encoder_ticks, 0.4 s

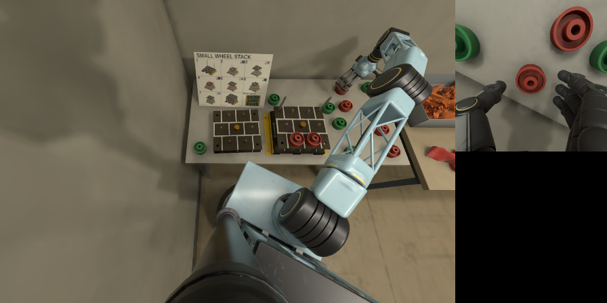R joints 13 77 18 34 -18 71 -150, 996 -125 74, 1 1 -100, -84 54 0, 100, tips 0 -63 176, 30 60 178, 0 60 178, -30 60 178. Torso joints 566. Base. Camera -13 227 869, 29 15 -94, 45 -89 0
2193,2919,2252,2436,1844,2851,347,100,0,-63,176,30,60,178,0,60,178,-30,60,178,566,0,0,2048

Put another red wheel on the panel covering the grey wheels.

2189,2956,2250,2411,1842,2837,343,73,0,-51,176,30,44,178,0,45,178,-30,45,178,566,0,0,2048
